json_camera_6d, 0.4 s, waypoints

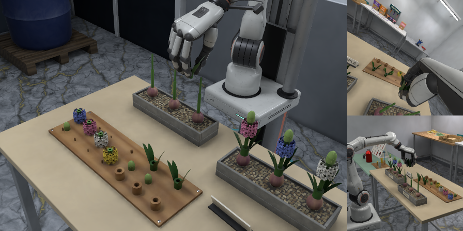R 52 -135 1066, -14 85 52, -80 21 -56, 12, tips 21 49 176, 29 82 178, 5 82 178, -18 77 173, -39 79 155. Base. Camera 764, 3 -81 -58
{"arm": {"position": [0.052, -0.135, 1.066], "rotation": [0.579, 0.490, -0.652, -0.804, 0.210, -0.556], "gripper": 0.012, "thumb": [0.021, 0.049, 0.176], "index": [0.029, 0.082, 0.178], "middle": [0.005, 0.082, 0.178], "ring": [-0.018, 0.077, 0.173], "little": [-0.039, 0.079, 0.155]}, "base": [0.000, 0.000, 0.000]}

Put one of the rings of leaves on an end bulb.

{"arm": {"position": [0.066, -0.145, 1.068], "rotation": [0.582, 0.491, -0.649, -0.804, 0.225, -0.551], "gripper": 0.000, "thumb": [0.022, 0.056, 0.174], "index": [0.029, 0.077, 0.176], "middle": [0.006, 0.079, 0.177], "ring": [-0.018, 0.077, 0.173], "little": [-0.039, 0.079, 0.155]}, "base": [0.000, 0.000, 0.000]}
